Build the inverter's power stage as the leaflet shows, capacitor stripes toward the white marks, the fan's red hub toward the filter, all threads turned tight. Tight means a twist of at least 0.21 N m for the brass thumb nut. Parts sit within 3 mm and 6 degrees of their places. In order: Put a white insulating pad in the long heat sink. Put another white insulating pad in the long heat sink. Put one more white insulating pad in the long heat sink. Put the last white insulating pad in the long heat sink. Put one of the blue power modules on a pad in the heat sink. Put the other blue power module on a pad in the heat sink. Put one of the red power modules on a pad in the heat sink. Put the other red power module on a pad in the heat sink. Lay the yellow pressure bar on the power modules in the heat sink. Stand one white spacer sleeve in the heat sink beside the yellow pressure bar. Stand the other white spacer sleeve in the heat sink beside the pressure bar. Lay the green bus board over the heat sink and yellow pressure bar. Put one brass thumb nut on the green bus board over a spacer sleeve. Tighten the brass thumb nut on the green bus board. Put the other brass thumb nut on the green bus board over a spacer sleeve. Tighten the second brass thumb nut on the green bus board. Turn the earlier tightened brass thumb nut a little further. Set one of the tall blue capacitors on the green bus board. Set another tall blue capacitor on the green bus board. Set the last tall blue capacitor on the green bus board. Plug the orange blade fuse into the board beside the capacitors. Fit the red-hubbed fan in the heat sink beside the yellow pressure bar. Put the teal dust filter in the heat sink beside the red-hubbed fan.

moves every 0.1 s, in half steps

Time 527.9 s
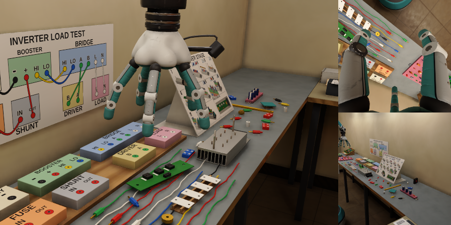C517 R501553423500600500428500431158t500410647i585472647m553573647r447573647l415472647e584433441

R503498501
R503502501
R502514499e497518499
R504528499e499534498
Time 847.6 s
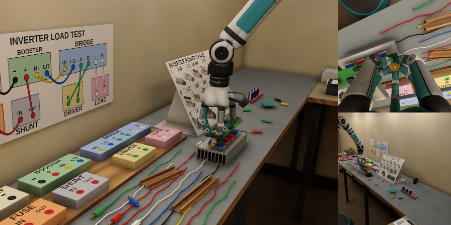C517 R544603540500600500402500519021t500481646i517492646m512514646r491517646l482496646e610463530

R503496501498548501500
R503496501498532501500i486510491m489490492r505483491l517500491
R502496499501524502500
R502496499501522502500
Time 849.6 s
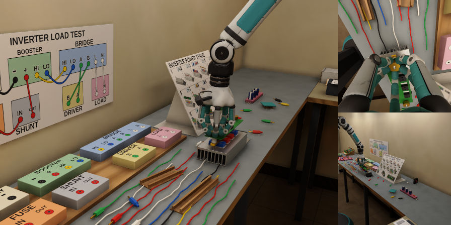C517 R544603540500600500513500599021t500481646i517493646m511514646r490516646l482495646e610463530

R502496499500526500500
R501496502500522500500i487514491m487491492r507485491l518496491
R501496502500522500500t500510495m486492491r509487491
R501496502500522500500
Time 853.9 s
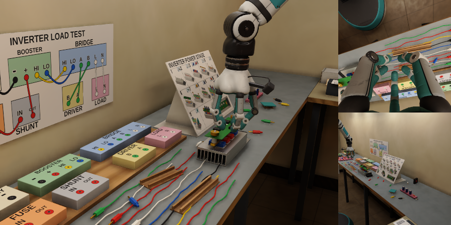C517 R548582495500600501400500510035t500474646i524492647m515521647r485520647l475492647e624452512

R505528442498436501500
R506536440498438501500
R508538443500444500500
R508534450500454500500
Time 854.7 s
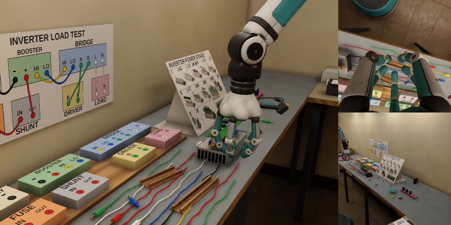C517 R549592480500600500409500458035t500474646i524492647m515521647r485520647l475492647e618458503

hold
B501497500
B503490500
B506481500
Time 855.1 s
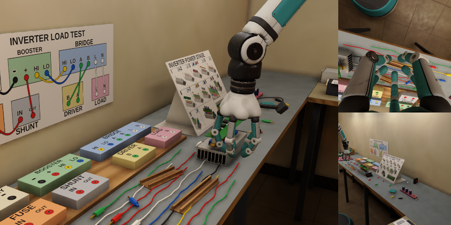C517 R550592481500600500409500458035t500474646i524492647m515521647r485520647l475492647e619458505

B510471500
B513463500
B515455500
B516449500
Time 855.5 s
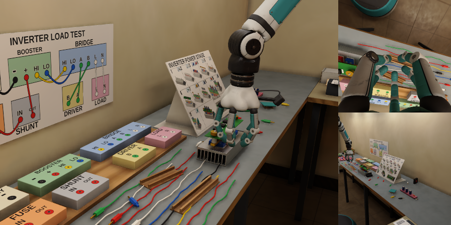C517 R553592500500600500409500458035t500474646i524492647m515521647r485520647l475492647e621457521

B518444500
B520440500
B521437500
B522435500
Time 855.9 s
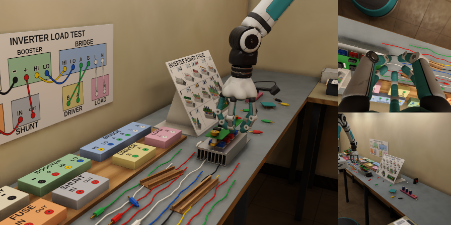C517 R557592528500600500409500458035t500474646i524492647m515521647r485520647l475492647e626458547

B522434500
B521435500
B520437500
B519441500
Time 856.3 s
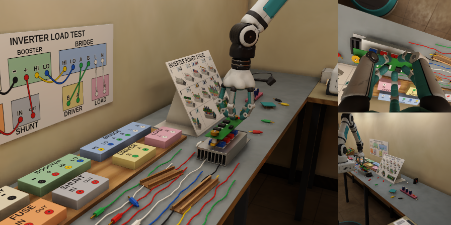C517 R561592553500600500409500458035t500474646i524492647m515521647r485520647l475492647e630458577

B518446500
B516452500
B514458500
R502498499 B511466500
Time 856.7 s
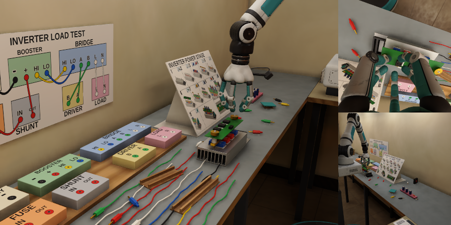C517 R565592576500600500409500458035t500474646i524492647m515521647r485520647l475492647e634458599

B509474500
B506483500
B502492500
hold
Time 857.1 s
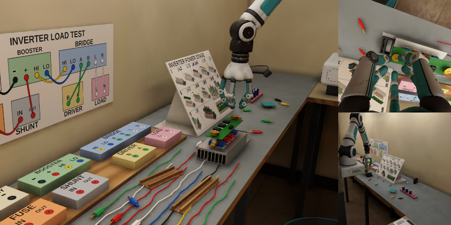C517 R566592584500600500409500458035t500474646i524492647m515521647r485520647l475492647e635458607

hold
hold
hold
hold
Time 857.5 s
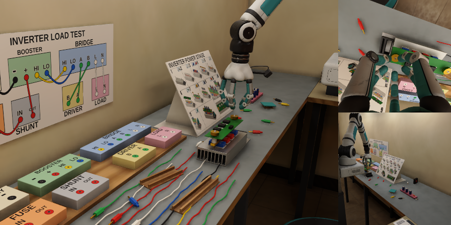C517 R566592584500600500409500458035t500474646i524492647m515521647r485520647l475492647e635458607

hold
hold
R502496499500494500500
R501496497500486500500
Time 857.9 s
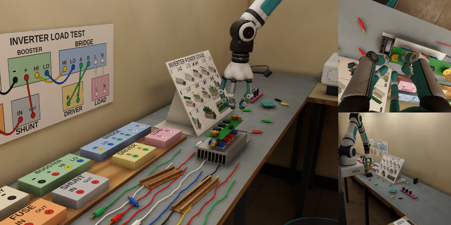C517 R566592584500600500411500455035t500474646i524492647m515521647r485520647l475492647e635458607

R502506495500480500500
R503516497500478500500
R504522499500480500500
R502520499501486502500
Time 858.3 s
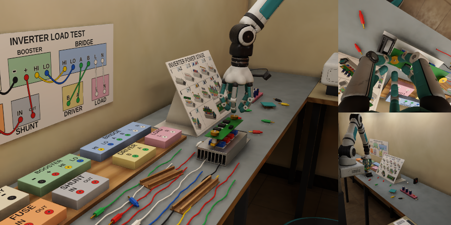C517 R566596583500600500418500442035t500474646i524492647m515521647r485520647l475492647e633459606

R503512501
hold
hold
hold
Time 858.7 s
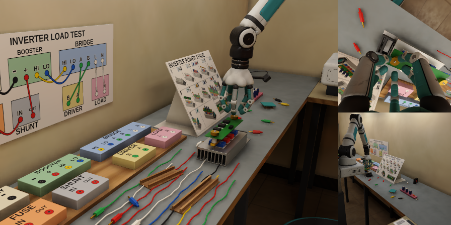C517 R566597583500600500419500441035t500474646i524492647m515521647r485520647l475492647e633460606

R502512499
R502526499499500498500
R503526501
R503520501
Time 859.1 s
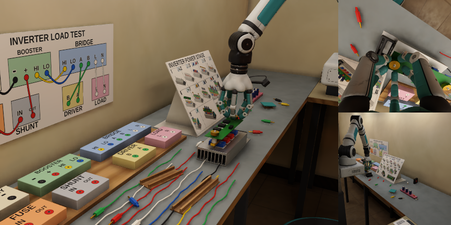C517 R566602583501600500419501441035t500474646i524492647m515521647r485520647l475492647e630462605

hold
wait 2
R503498501
Rt500501500i499501500m499498500r501498500l502500500
Rt500504500i496502500m497496500r503496500l505501500
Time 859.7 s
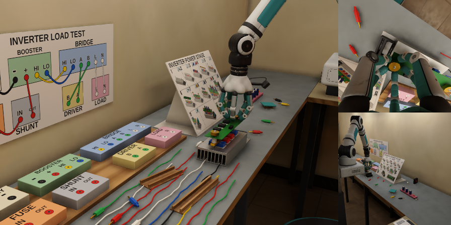C517 R566603583500600500419500441035t500474646i524492647m515521647r485520647l475492647e629463605

R503498501499502503500t500504500m497496500r503496500l506502500
R504500500499504503500t500504500i495501500m497496500r503496500l506502500
R504498500500506500500t500504501i495501500m497496500r503496500l505502500
R503498501500510500500t500504500i495501500m497496500r501499500l501500499
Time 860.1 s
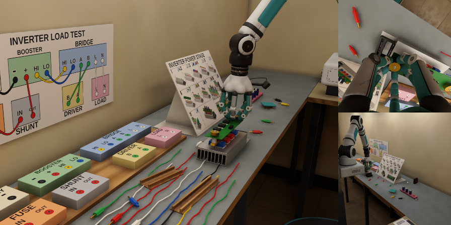C517 R566603583500600500418499443025t500479646i520493647m512517647r488516647l480494648e630463605

R503500501500516500500t500501499i497501498m498497498r503496498l505501497
R503500501500538500500t500505496i491503494m494492494r506491494l512503493
R503498501500560500500t500509495i487505492m490488491r509486491l517505491
R503498501500570500500t500507497i490505495m491492494r506489494l514503494
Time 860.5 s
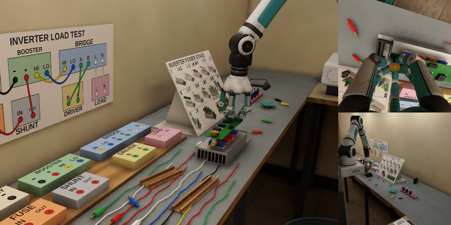C517 R566603583500600500405500468022t500480646i517492646m514514646r491516646l482496646e630463605

R504496500500572500500t500508496i490507494m488492493r505487493l514502493
R504496500500572500500t500510495i488508493m486491492r504485493l516501493
R503498501500572500500t500511494i488510492m486490491r504482491l518498491
R503496501500572500500i489512492r502481491l519497491
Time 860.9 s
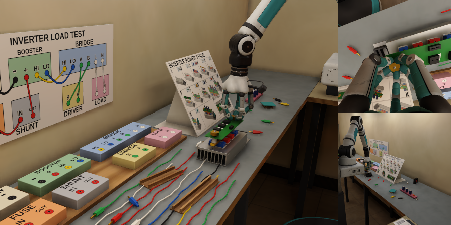C517 R566603583500600500402500520021t500481646i516491645m512513646r493517646l481498647e629463605

R504496500498574501500i489513492l519496491
R504496500498574501500m487491492r501481491l519496491
R504496500500574500500i490514493r499479491l519495491
R504496500500574500500i490515493m486491492
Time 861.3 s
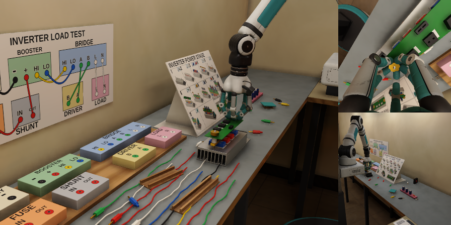C517 R566603583500600500427500568021t500481646i516491645m512513646r494517646l482498647e630463605

R504496500500568500500i491516492m486492492r498478490l520494490
R504496500500544500500
hold
Ri490516492l520493490
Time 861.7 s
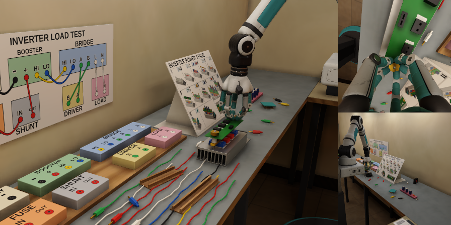C517 R566603583500600500452500588021t500481646i516491646m512513646r494517646l482497647e629463605

hold
Rt500508496i491509494m491493494r502485493l514500493
Rt500503499i497504498m496498498r500494498l505500498
Rt500499500i501500500m500501500r499500500l500501500
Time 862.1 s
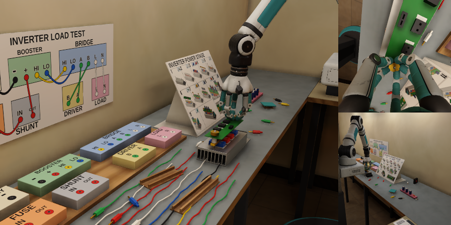C517 R566603583500600500452500588022t500481646i516491646m513514646r494518646l481496647e630463605

Rr499500500l499500500
Rt500499500i501500500m500500499
R503498501t500499500m500500499r498500500l499499500
Rt500497500i503500500m501502500r497501500l497499500
Rt500497500i504500500m501503500r497502500
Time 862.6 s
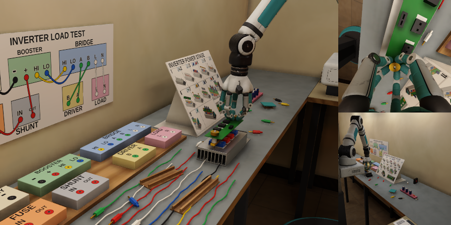C517 R566603583500600500452500588026t500479646i518490646m514515646r493520647l480496647e630463605

Rt500498500m501502500r497502499
Rm501502500r497502500l498498500
Rt500499500i502501500m500502500r496500500
Ri502502500l499498499
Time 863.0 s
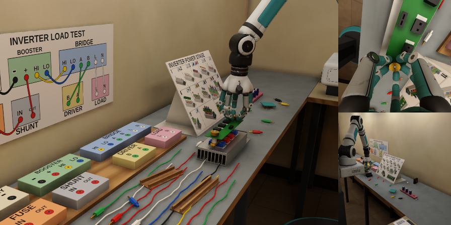C517 R566603583500600500452500588032t500477646i522490646m515518646r489522646l477494647e630463605

R503498501m500502500r497499500
Rt500499501r498499500l500499500
hold
Rt500501500m499500500r500498500l501500500
Rt500505500i497502501m497497501r502496500l505501500
R502496499500502500500t500505500r503496500
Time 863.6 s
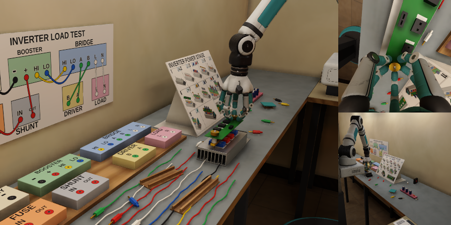C517 R566603583500600500452500588031t500477647i523492646m514519646r486519647l478493647e630463605

R502496499500504500500t500505500i496502500m497496500r503496500l505501500
R503498501500506500500t500504500i494502500m497495500r503496500l505502500
R501498502498510501500t500502499i496501498m498497498r502497498l503501498
R501498502498516501500t500505497i493502496m495494496r504494496l508502496
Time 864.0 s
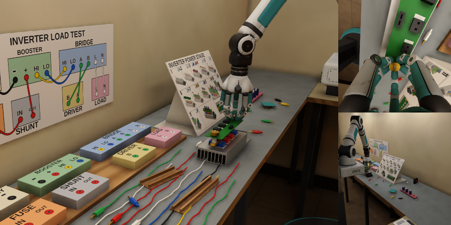C517 R566603583500600500457500590023t500481647i519494647m512516647r488516647l481494647e630463605

R503498501500536500500t500508495i489504493m493491493r507490493l512503493
R503498501500556500500r506491494
R503498501501566502500t500509496i489506494m491492494r506489494l514502493
R503496501501568502500t500509495i488507493m488492493r505487493l515500492
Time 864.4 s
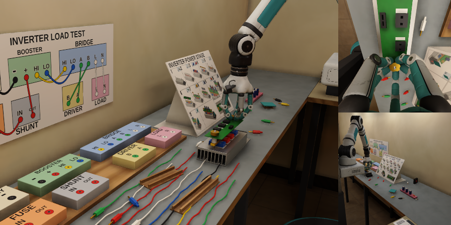C517 R566603583500600500491500600022t500481646i517492646m515513646r492517645l482496646e630463605

R501496502500568500500t500511494i487509492m485492492r503485493l516500492
R503496501500570500500i489509493m483494492r502483492l516499492
R504496500500570500500i491511493r500482492l518497491
R504496500500564500500i493513494m483496492r498481492l519495491
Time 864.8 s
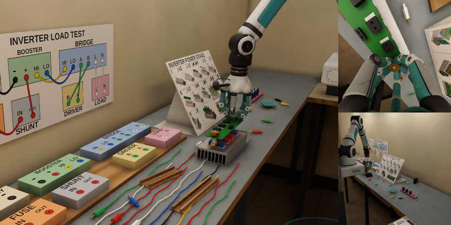C517 R566603583500600500535500594021t500482646i514490645m513512645r495518645l481499646e629463605

R504496500500542500500i493515494r496480493l519493491
Ri494516494m485495493r495480492l519492491
hold
Ri494517493l519491491
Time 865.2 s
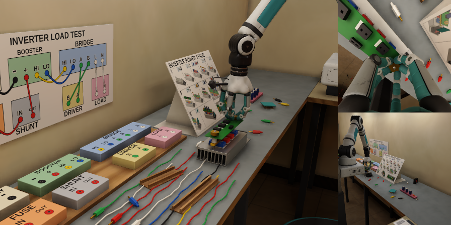C517 R566603583500600500556500583020t500482646i515490645m512513645r495518645l481497646e629463605

Rt500508496i493509495m489495495r500486494l514498493
Rt500503498i498504498m496498498r499495498l505499498
Rt500499500i500499500m500500499r499500500l500501500
Rm500501500r499500500l499500500
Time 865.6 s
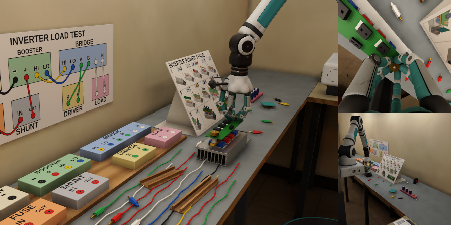C517 R566603583500600500556500583022t500481646i515489645m513514646r495519645l481497646e630463605

Ri501500500m500501500r499500500
Rt500499500r499500500l499499500
Rt500497500i503500500m501502500r497502500l497499500
Rt500497500i503500500m501503500r497502500l497499500
hold
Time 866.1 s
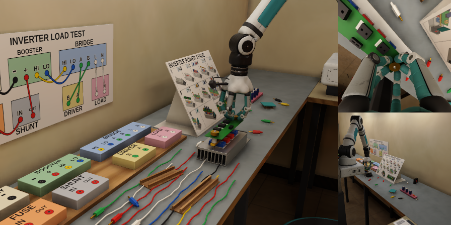C517 R566603583500600500557500582028t500478646i518488645m515516646r493521645l478496646e630463605

Ri503502500m500502500r497500500l499498500
Rt500499500i503503501m500502500r495499501l499497500
Rt500498500i503503501r495499501
Ri503502501m500502501r496499501l500498500
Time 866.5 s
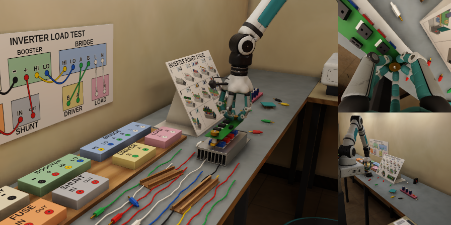C517 R566603583500600500557500582032t500476646i522491646m515519646r488521646l476494646e630463605

hold
hold
R503480501r499500500
R504462505
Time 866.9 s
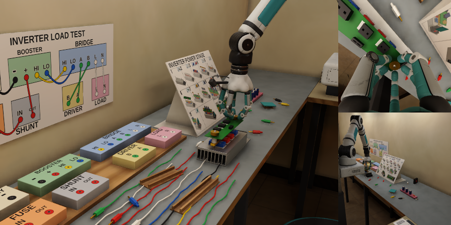C517 R566600583500600500557500582034t500475646i523492647m515520647r486520646l477493646e630462605

R510462524
R515474548
R522484573
R531490591
